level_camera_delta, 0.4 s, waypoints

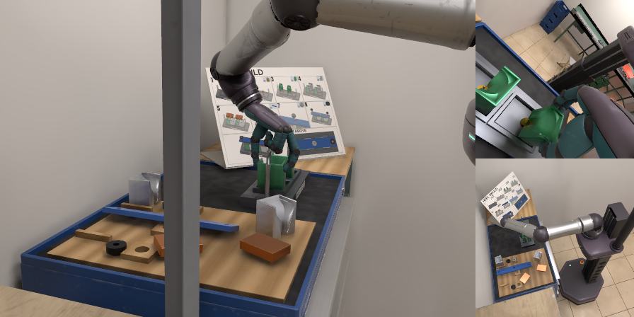R 84 266 994, -4 99 -13, 96 1 -27, 52, tips 16 13 124, 24 80 125, 7 79 125, -10 43 56, -22 42 51. Base. Camera 357, 1 25 97, 100 -3 0

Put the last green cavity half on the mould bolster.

R502508506494500502485t502534492i499482497m499483495r500500500l500500500 B500500500
